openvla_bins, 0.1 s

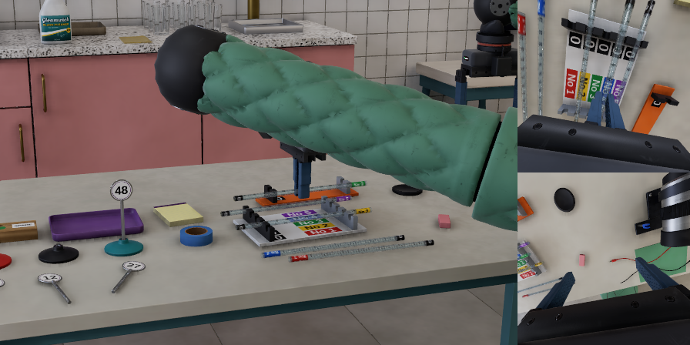R 452 -119 1690, 0 96 28, 97 -7 22, 110. L 83 35 1665, 0 96 29, -37 -27 89, 8. Camera 574, 0 -96 -28

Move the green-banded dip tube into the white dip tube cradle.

128 128 128 128 128 128 255 128 133 126 128 128 128 1
